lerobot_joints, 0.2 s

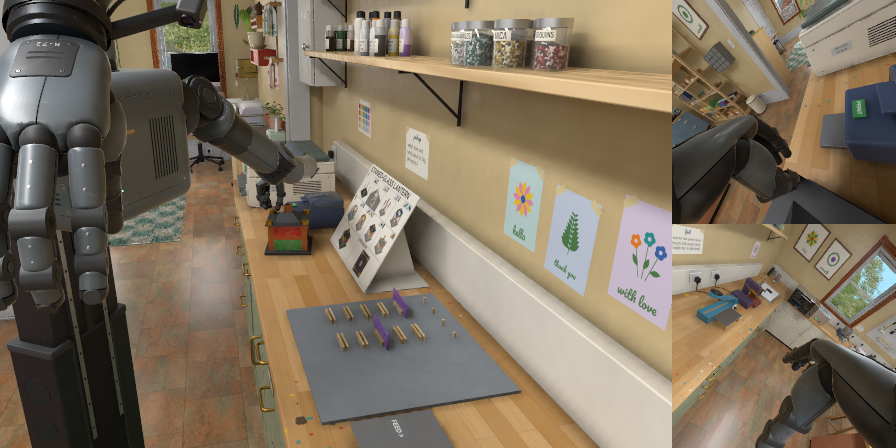R joints 61 114 -42 97 -100 91 -117, 478 -499 531, -1 0 -100, 50 -87 0, 96, tips 17 -13 122, 29 106 123, 6 107 125, -18 107 121. L joints 22 47 122 43 -80 -64 74, -40 823 125, 0 2 -100, 96 -28 -1, 22, tips 21 -29 123, 25 -68 124, 6 -68 124, -13 -41 66. Torso joints 848. Base. Camera 740 -762 660, -31 89 -32, 94 33 0
{"right_j1.pos": 60.6, "right_j2.pos": 114.0, "right_j3.pos": -42.4, "right_j4.pos": 97.3, "right_j5.pos": -100.1, "right_j6.pos": 90.7, "right_j7.pos": -117.3, "right_grip.pos": 100, "right_thumb_x.pos": 16.9, "right_thumb_y.pos": -12.7, "right_thumb_z.pos": 121.9, "right_index_x.pos": 29.1, "right_index_y.pos": 106.0, "right_index_z.pos": 123.5, "right_middle_x.pos": 5.6, "right_middle_y.pos": 107.0, "right_middle_z.pos": 124.6, "right_ring_x.pos": -18.0, "right_ring_y.pos": 106.8, "right_ring_z.pos": 121.1, "left_j1.pos": 22.3, "left_j2.pos": 47.4, "left_j3.pos": 122.1, "left_j4.pos": 42.5, "left_j5.pos": -79.8, "left_j6.pos": -64.0, "left_j7.pos": 74.1, "left_grip.pos": 23, "left_thumb_x.pos": 20.8, "left_thumb_y.pos": -29.2, "left_thumb_z.pos": 122.8, "left_index_x.pos": 25.4, "left_index_y.pos": -67.8, "left_index_z.pos": 124.4, "left_middle_x.pos": 5.6, "left_middle_y.pos": -67.6, "left_middle_z.pos": 124.1, "left_ring_x.pos": -13.1, "left_ring_y.pos": -40.6, "left_ring_z.pos": 66.3, "t1.pos": 848.1, "forward.pos": 0.0, "left.pos": 0.0, "turn_left.pos": 0.0}

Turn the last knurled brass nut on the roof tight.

{"right_j1.pos": 60.6, "right_j2.pos": 114.2, "right_j3.pos": -42.4, "right_j4.pos": 97.4, "right_j5.pos": -99.9, "right_j6.pos": 90.7, "right_j7.pos": -117.2, "right_grip.pos": 100, "right_thumb_x.pos": 16.8, "right_thumb_y.pos": -12.7, "right_thumb_z.pos": 121.9, "right_index_x.pos": 29.1, "right_index_y.pos": 105.9, "right_index_z.pos": 123.5, "right_middle_x.pos": 5.6, "right_middle_y.pos": 107.0, "right_middle_z.pos": 124.6, "right_ring_x.pos": -18.0, "right_ring_y.pos": 106.8, "right_ring_z.pos": 121.1, "left_j1.pos": 24.4, "left_j2.pos": 44.9, "left_j3.pos": 121.6, "left_j4.pos": 46.4, "left_j5.pos": -79.8, "left_j6.pos": -64.3, "left_j7.pos": 72.7, "left_grip.pos": 31, "left_thumb_x.pos": 14.6, "left_thumb_y.pos": -21.1, "left_thumb_z.pos": 123.8, "left_index_x.pos": 25.0, "left_index_y.pos": -67.3, "left_index_z.pos": 124.3, "left_middle_x.pos": 5.6, "left_middle_y.pos": -66.9, "left_middle_z.pos": 124.0, "left_ring_x.pos": -13.3, "left_ring_y.pos": -40.7, "left_ring_z.pos": 65.8, "t1.pos": 847.9, "forward.pos": 0.0, "left.pos": 0.0, "turn_left.pos": 0.0}
